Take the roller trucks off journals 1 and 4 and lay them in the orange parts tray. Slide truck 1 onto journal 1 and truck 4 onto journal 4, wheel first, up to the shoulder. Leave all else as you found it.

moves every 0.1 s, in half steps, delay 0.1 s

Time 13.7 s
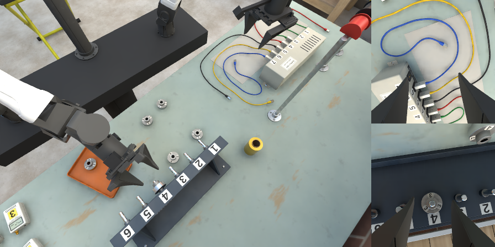C567 R476633270572545447568473568056 L556626380501600500446501584075

R525500470
R524502474
R518504481
R511504487500498500500
hold
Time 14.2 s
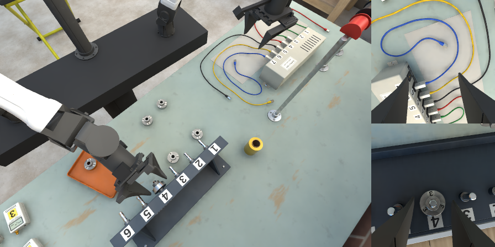C567 R481633264572545447568473569056 L556626380501600500446501584075

R502502496
hold
R502502496500500502460
R500504498500500502460
R500502498500500500460
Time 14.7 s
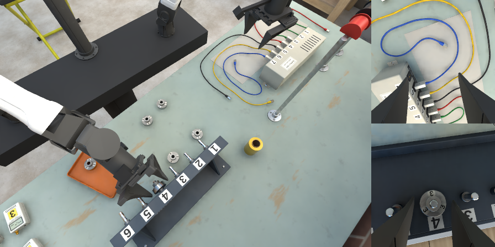C567 R482633263572545447567473569054 L556626380501600500446501584075

R500502496500500500463
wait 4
R502488502498500496500
R503476506497500492500
R493474511
R486476519
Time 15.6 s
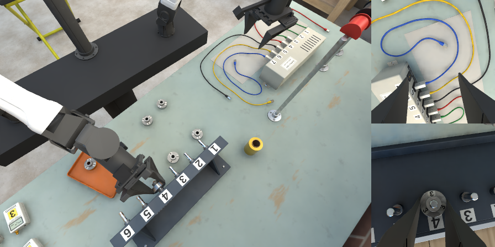C567 R482632264573544447567473569037 L556626380501600500446501584075

R480478524
R476478526499502492500
R472482524504504494500
R472488520512508499500
R477488510520510500500
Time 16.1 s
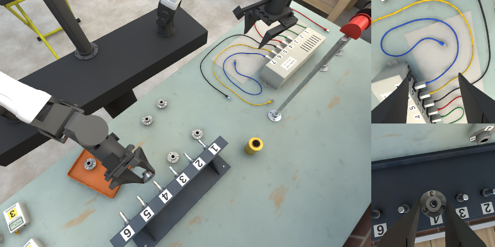C567 R474633271571548448568471567037 L556626380501600500446501584075

R482488500526512500500
R484492499532514505500
R484496495534514507500
R484496495534516505500
R484498495534516505500
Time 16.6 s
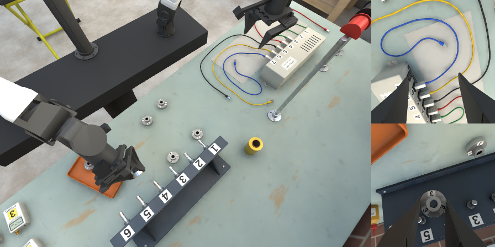C567 R466636272560567457578462550037 L556626380501600500446501584075

R484500497534516507500
R482502498533514509500
R482502498533514509500
R482500496536516507500
R482500496536516507500
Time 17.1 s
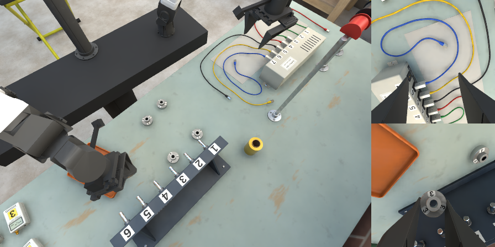C567 R460639273547584473587460527037 L556626380501600500446501584075

R480500498535516509500
R480500500535514509500
R480500500535514509500
R478502502535516509500
R478502502535516509500
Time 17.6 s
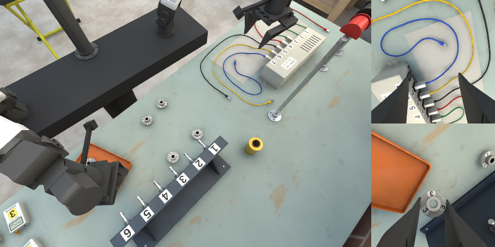C567 R453641274536593495593465503037 L556626380501600500446501584075

R478502502535516509500
R478500502535516509500
R478500504537516509500
R478500504537516509500
R478502504537516509500
